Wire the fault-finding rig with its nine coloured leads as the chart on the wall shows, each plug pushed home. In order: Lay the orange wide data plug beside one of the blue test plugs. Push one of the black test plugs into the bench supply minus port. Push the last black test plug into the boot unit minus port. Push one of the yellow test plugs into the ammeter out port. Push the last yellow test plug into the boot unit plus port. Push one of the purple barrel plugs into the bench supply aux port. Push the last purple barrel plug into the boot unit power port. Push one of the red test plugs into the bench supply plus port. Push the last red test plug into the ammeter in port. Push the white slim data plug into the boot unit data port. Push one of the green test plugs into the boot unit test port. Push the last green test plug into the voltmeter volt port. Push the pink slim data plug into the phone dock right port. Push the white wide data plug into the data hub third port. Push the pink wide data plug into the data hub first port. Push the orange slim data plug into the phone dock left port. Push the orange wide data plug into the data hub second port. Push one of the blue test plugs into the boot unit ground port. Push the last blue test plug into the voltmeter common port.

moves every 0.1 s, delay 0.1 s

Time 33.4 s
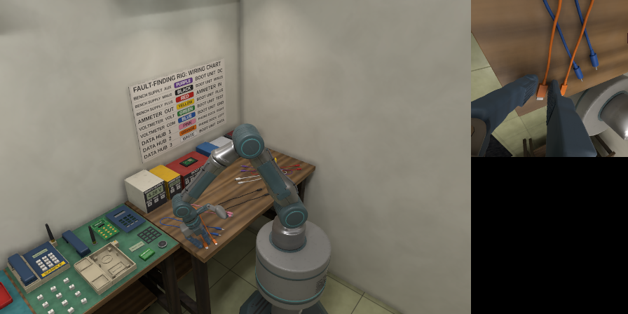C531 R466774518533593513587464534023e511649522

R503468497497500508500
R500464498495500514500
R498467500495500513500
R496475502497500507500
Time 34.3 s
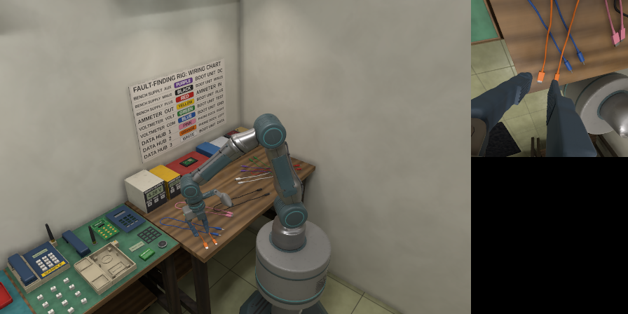C531 R465757517517598507591482536032e531641526

B490502500
B476505500
B464508500
R503498498 B461509500
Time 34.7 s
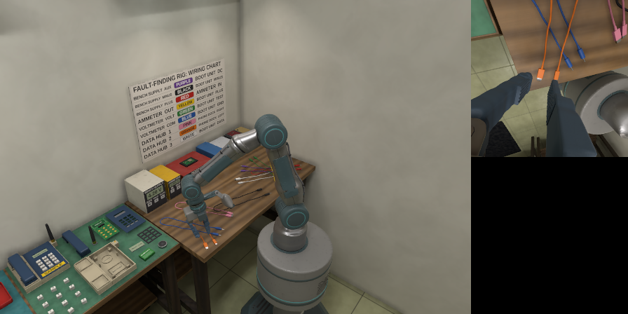C531 R469757512517598507591481536032e537640519

B468507500
B482504500
hold
hold
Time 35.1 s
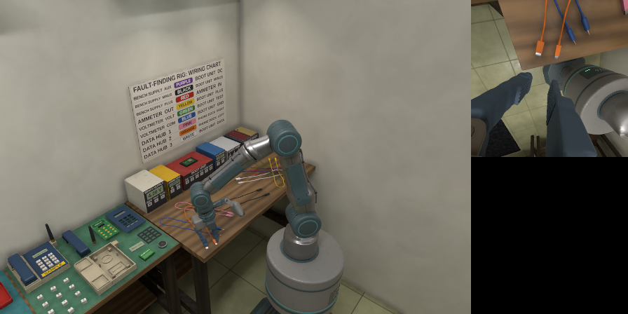C531 R476756503517598507591482536032e542640512

hold
hold
R509493514500501500500
R516489531500504500500
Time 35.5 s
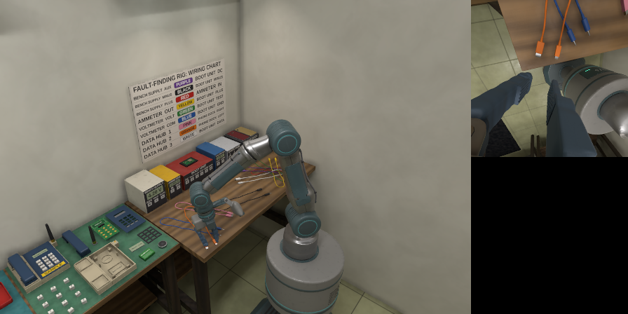C531 R476757503517598507591482536032e542641512

R524490546500515500500
R527495552501528499500
R525498549501538498500
R521500540500543497500
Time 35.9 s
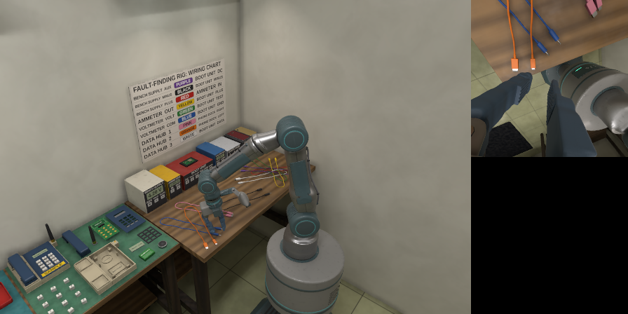C531 R484753521519598503597481516032e551638517

R517500533500544497500
R515500529501545498500
R514500526500545498500
R514500526499544498500
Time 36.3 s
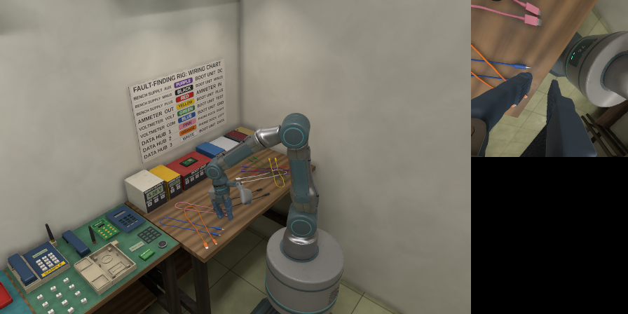C531 R491754536519598489586478454032e554638521

R513501527499544498500
R513501527499544498500
R513500527499544499500
R512500527499543500500
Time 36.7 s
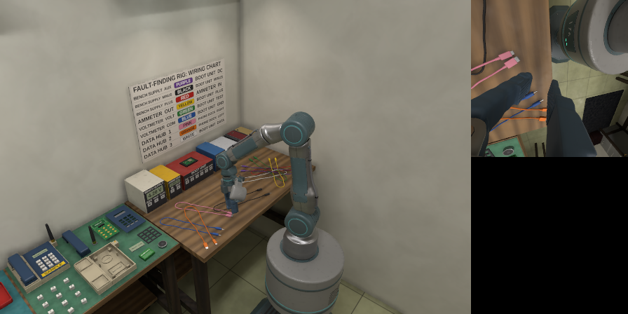C531 R497755547510597476539474412032e557638524

R512500527499543500500
R511501527499544499500
R511501528499544500500
R512501528500543501500
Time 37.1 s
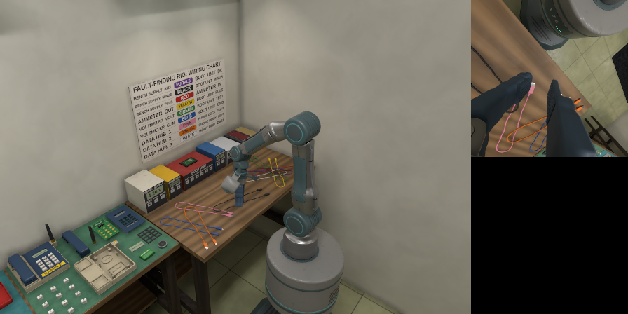C531 R502755559493596472476471407032e561637524

R512501529500543501500
R512501529500544501500
R512502529500544501500
R512501529500544501500
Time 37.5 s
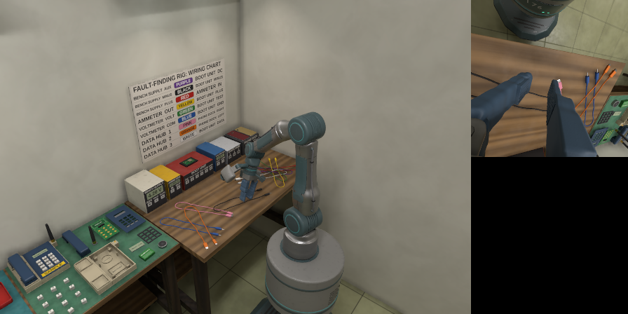C531 R506756571475595480425468442032e564637523

R512501530500544501500
R513501530501544501500
R514502531502544501500
R514501532502544501500
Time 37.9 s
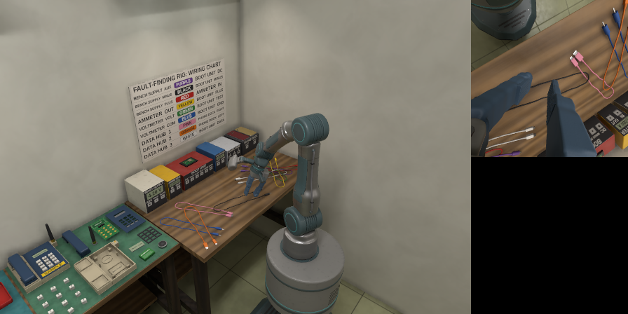C531 R513757586466594501406466508032e567637519

R516502535502544501500
R519504540502543501500
R524509549503538500500
R526513554503531500500
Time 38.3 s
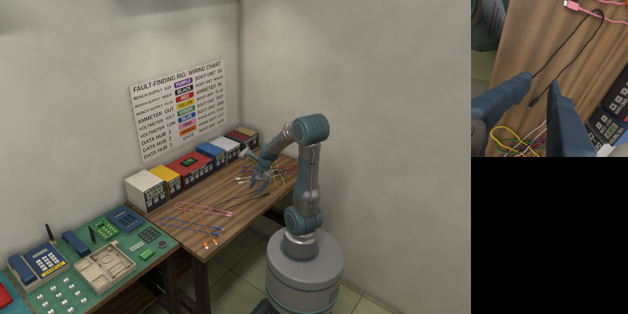C531 R519759600470593521427464557032e567637521

R521519543502518500500
R514521526501506499500
R507514512
hold
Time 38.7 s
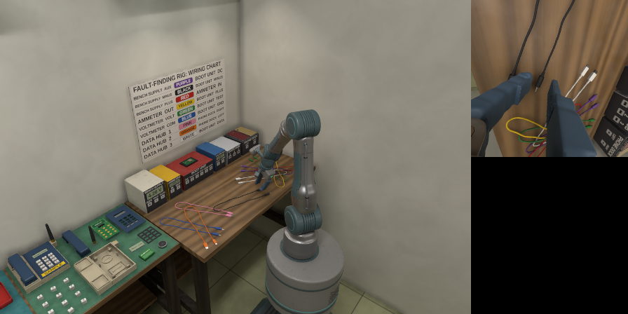C531 R528767619478593529447463576032e562639537

hold
hold
hold
hold
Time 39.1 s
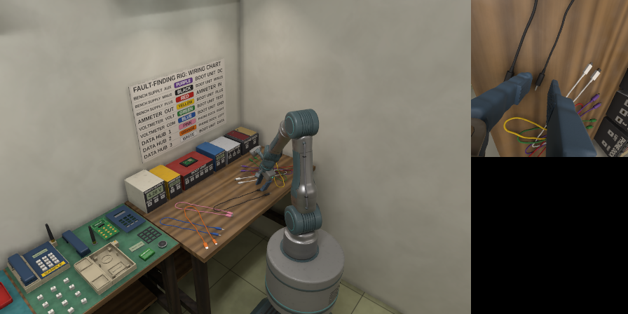C531 R528767619478593530446463576032e562639537

R499499498
hold
hold
hold
